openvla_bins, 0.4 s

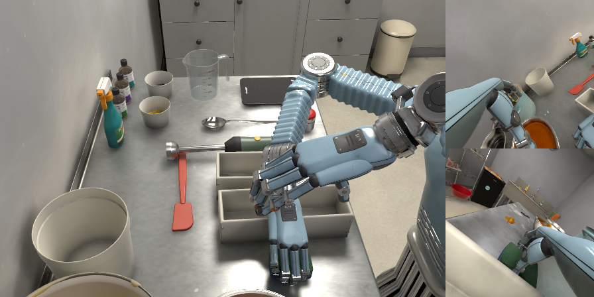R 162 265 965, 0 74 67, 7 67 -74, 47, tips 16 57 128, 25 120 128, 6 120 128, -11 116 123, -28 117 106. L 125 75 660, 1 74 67, 100 -2 2, 108, tips 16 -23 126, 25 -155 127, 6 -155 127, -11 -156 122, -28 -156 103. Camera 870, -1 -74 -67

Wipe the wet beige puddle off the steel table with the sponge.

116 128 128 128 128 128 75 128 128 128 128 128 128 128 128 128 128 128 128 128 128 128 128 128 128 128 128 128 255 128 128 128 128 128 128 128 128 128 128 128 128 128 128 128
